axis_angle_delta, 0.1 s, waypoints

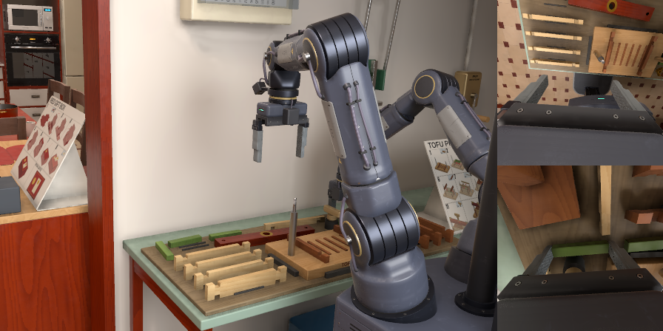R 556 -178 830, 0 0 -100, -100 -5 0, 95. L 403 191 1109, 0 0 -100, 0 -100 0, 110. Base. Camera -591 919 1402, 81 -53 -25, -53 -84 5

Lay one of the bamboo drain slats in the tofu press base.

right position: 0.0 0.0 1.0; rotation: 0.38 0.35 -0.86 0.2; gripper: 8.0
left position: -0.1 0.0 0.1; rotation: 0.13 -0.99 0.00 0.1
base: 0.0 0.0 0.0
